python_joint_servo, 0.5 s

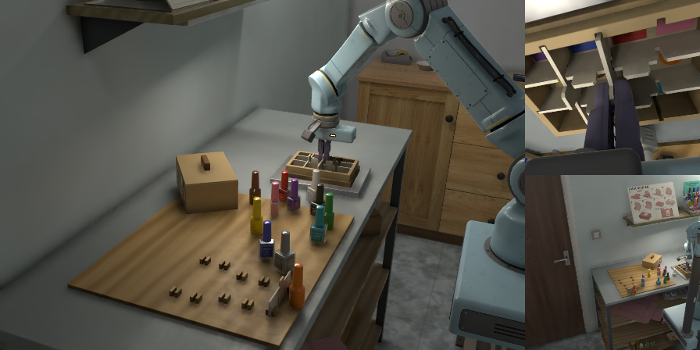R joints 18 44 -11 94 -2 50 40, 558 -239 59, 0 0 -100, -100 -4 0, 2. Torso joints 536. Base. Camera 186 1133 634, 34 -85 -41, -93 -37 2
arm.servo_j([0.321, 0.769, -0.193, 1.643, -0.032, 0.878, 0.698])
arm.gripper.move(0.002)
torso.move(0.536)
base.move(0.000, 0.000, 0.000)

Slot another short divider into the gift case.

arm.servo_j([0.324, 0.787, -0.189, 1.647, -0.020, 0.853, 0.701])
arm.gripper.move(0.000)
